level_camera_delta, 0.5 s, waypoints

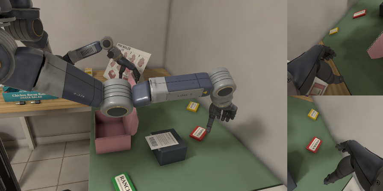R 292 395 563, 0 100 0, 66 0 75, 96, tips 15 -12 123, 21 106 124, 4 106 125, -13 107 121, -28 104 102. L -68 391 940, 0 100 0, -100 0 -6, 68, tips 14 -5 125, 21 -89 125, 4 -88 125, -12 -89 122, -27 -89 109. Base. Camera 554, 2 45 89, 100 -4 0

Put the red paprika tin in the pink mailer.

R499499500500500500500t500500500i500500500m500499500r500499500l500500500 L498500500500500500499t500500500i500500500m500499500r500500500l500498499 B545473531
